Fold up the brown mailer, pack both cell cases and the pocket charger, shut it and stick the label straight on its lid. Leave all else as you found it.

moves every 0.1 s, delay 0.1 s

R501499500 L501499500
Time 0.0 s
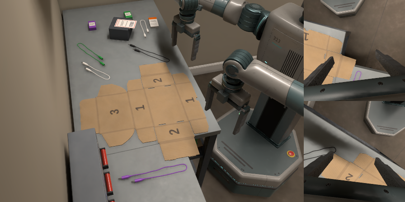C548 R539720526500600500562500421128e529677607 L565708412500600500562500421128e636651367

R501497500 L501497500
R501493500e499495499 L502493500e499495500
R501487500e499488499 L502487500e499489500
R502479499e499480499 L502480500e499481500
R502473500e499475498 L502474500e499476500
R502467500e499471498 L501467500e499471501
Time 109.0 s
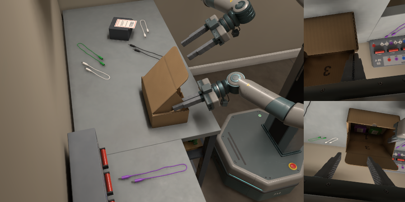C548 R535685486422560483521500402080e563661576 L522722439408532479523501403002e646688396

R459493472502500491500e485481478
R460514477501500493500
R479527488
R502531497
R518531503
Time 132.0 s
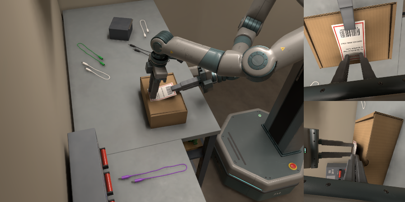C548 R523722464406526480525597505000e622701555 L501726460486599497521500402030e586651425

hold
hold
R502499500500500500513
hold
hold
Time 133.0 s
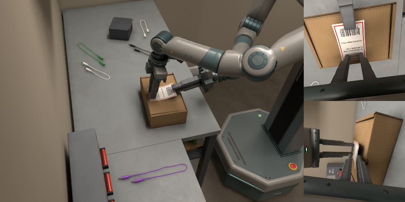C548 R524722464406526480526597505013e623701555 L501726460486599497521500402030e586651425

R550491520 L504488501
R547490527 L518487504
R543489533 L530491508
R541488537 L530505507
R537489537 L519513504
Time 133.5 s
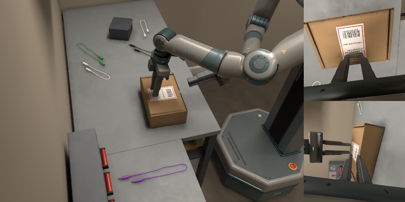C548 R542718473406527480526596505013e636704566 L505723462486599497521500402030e588653421

R526492528e516497529 L508514501
R513495516 L502507501
L501495501
L504488501
L520487504
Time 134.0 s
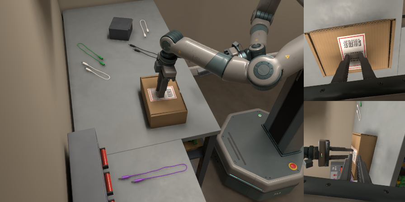C548 R552715483406526480526596505013e643703577 L510726463486599497521500402030e591656419

L535492507e514511480
L535505507
L523514503
L509513501
L502507500
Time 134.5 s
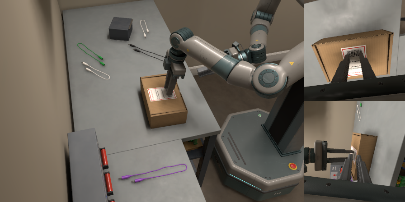C548 R552715483406526480526597505013e643703577 L519725465486599497521500402030e595660414

L500495500
L501484500
L501462496499500504500
L503442490499500508500
L509436475498500511500
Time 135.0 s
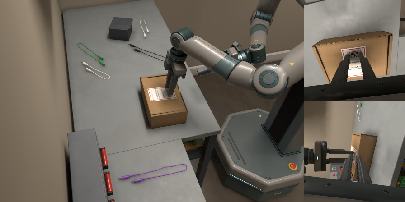C548 R552716483406526480526597505013e643703577 L519720464484599496521500402030e595658411

L516439459498500511500e515485448
L522446447497500511500e523486440
L523452444498500511500e527486440
L518467459498500508500
L511482477
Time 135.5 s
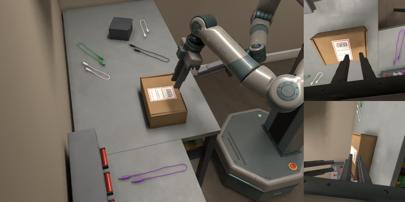C548 R552716483406526480526597505013e643703577 L525699449470595494521500402030e602654393

hold
hold
hold
hold
L501499500
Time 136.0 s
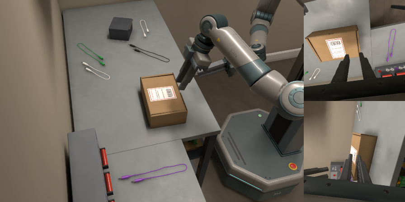C548 R552716483406526480526597505013e643703577 L527695443466594493521500402030e605652387

hold
L500499501
hold
hold
L501499501
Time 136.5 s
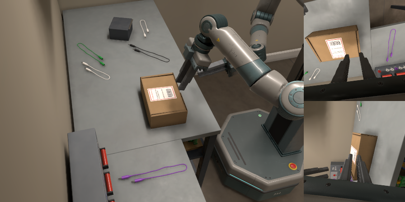C548 R552716483406526480526597505013e643703577 L527695443467594493521500402030e605652387

hold
hold
hold
hold
hold
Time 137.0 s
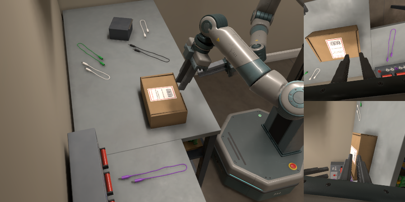C548 R552716483406526480526597505013e643703577 L527695443466594493521500402030e605652387

hold
hold
hold
hold
hold
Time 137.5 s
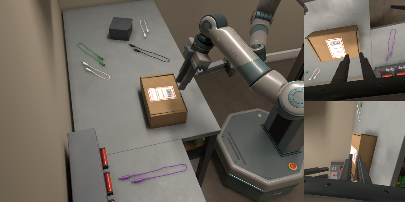C548 R552716483406526480526597505013e643703577 L527695443466594493521500402030e605652387

done
